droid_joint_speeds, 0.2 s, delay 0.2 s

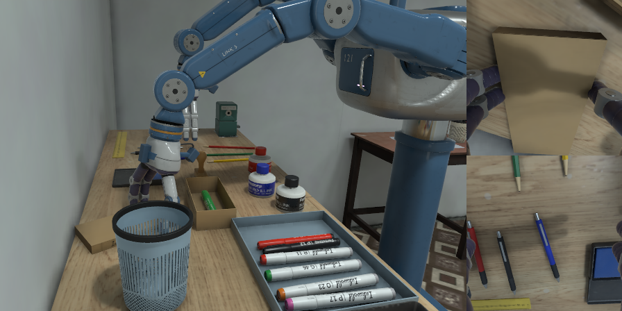R joints 129 -17 75 12 -53 -82, 623 -98 95, 1 -1 -100, 3 100 -1, 126, tips 0 -75 146, 12 74 147, -12 74 147. L joints 108 3 49 -5 -46 -63, 738 266 19, 19 6 -98, -44 90 -3, 76, tips 0 48 146, 12 -45 146, -12 -45 147. Torso joints 671. Camera 749 893 330, -25 -92 -30, -97 25 4

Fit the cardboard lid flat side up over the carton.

[0.00, 0.00, 0.00, 0.00, 0.00, 0.00, 0.00, 0.000, 0.000, 0.000, 0.000, 0.000, 0.000, 0.000, 0.000, 0.000, 0.44, -0.04, 0.36, -0.08, -0.06, 0.34, 0.53, 0.000, -0.006, 0.000, 0.000, 0.000, 0.000, 0.000, 0.000, 0.000, -0.001]
